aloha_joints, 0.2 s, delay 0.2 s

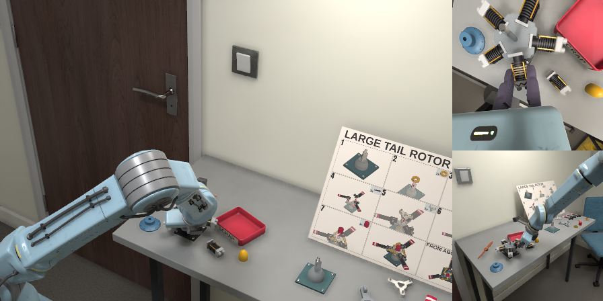R joints 63 49 48 115 -13 15 117, 552 -165 68, 46 33 -82, 59 -81 0, 21. Torso joints 510. Camera -461 -842 1092, 73 42 -54, 51 -86 2
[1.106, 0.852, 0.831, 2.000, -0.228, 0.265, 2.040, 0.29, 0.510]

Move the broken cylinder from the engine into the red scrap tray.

[1.096, 0.861, 0.875, 1.801, -0.303, 0.502, 1.990, 0.00, 0.510]
